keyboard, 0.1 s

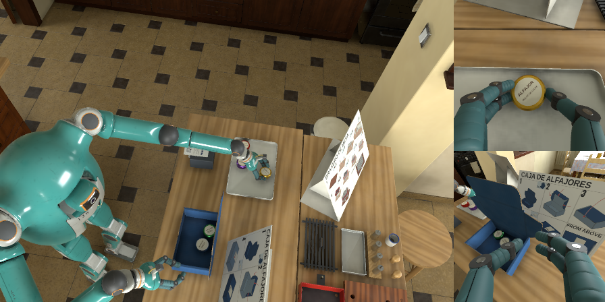R -102 1309 340, 76 57 31, 38 0 -93, 20, tips 0 -19 145, 12 18 146, -12 18 146. L 253 1548 869, 62 78 -5, -15 5 -99, 49, tips 0 33 146, 12 -32 147, -12 -34 147. Base. Camera 2356, 4 84 53, 100 -5 0

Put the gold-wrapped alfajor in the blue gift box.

L> a1 r2 x15
